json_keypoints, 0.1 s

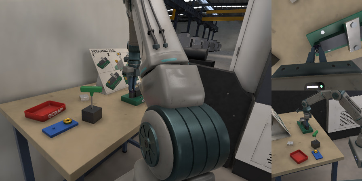R 553 -294 87, 1 0 -100, -5 -100 0, 12. Base. Camera -47 198 338, 71 -62 -32, -63 -77 8
{"arm": {"points": [551.9, -294.4, 206.6, 554.3, -278.1, 86.7, 552.7, -310.2, 86.6]}, "base": [0.0, 0.0, 0.000]}

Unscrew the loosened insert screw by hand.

{"arm": {"points": [552.3, -294.1, 206.5, 550.0, -284.9, 86.5, 557.1, -303.6, 86.6]}}
